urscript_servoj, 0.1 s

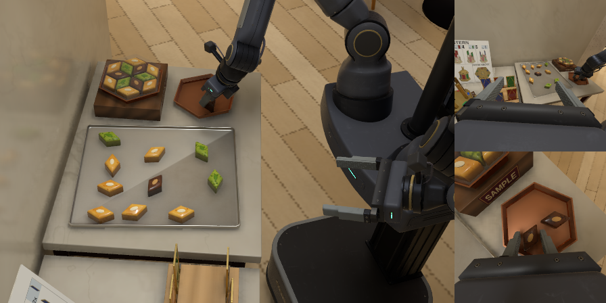R joints 27 40 24 121 82 -52 130, 436 -316 34, 24 -38 -89, -84 -55 0, 41. L joints 44 -12 -1 135 72 63 48, 368 257 304, 76 -57 -29, -59 -80 2, 110. Torso joints 534. Base. Camera 806 818 1104, -25 -63 -73, -95 30 6
servoj([0.4670, 0.6924, 0.4164, 2.1043, 1.4302, -0.9105, 2.2719]) # right
rq_move(160) # right
servoj([0.7626, -0.2076, -0.0233, 2.3514, 1.2583, 1.1020, 0.8441]) # left
rq_move(0) # left
set_torso([0.534])
set_base([0.000, 0.000, 0.0000])

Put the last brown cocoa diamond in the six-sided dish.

servoj([0.4657, 0.6788, 0.4214, 2.1059, 1.4467, -0.9110, 2.2583]) # right
